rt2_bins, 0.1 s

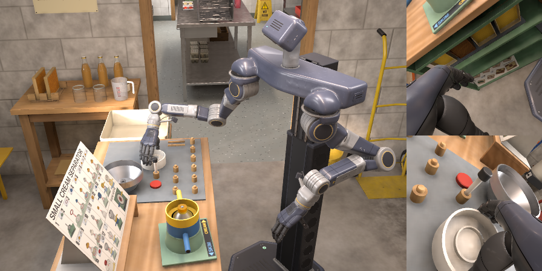R 396 -494 50, 4 4 -100, 71 70 5, 96, tips 15 -16 121, 21 113 119, 4 113 122, -13 108 121, -29 105 102. L 204 253 50, -23 7 -97, -89 39 23, 96, tips 15 12 123, 21 -106 124, 4 -106 125, -13 -107 121, -28 -104 102. Base. Camera 1064 1042 1093, -46 -74 -49, -84 54 -2

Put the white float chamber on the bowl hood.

0 127 128 135 128 128 128 0 128 128 128 128 128 128 128 128 128 128 128 128 128 128 128 128 128 128 128 128 128 0 128 128 128 128 128 128 128 128 128 128 128 128 128 128 128 128 128 128
